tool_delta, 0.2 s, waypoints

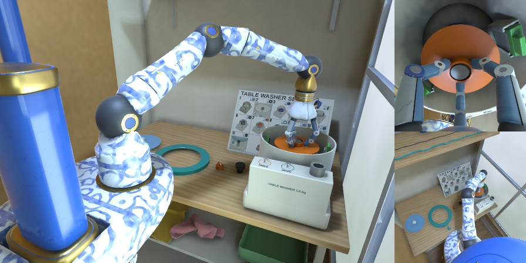R 349 379 805, 1 100 1, 9 1 -100, 40, tips 0 -28 146, 25 14 146, -25 15 146. Base. Camera 569, 0 39 92, 100 0 0

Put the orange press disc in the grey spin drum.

R500501507500500500485t500504499i495497499m505497499 B500500500
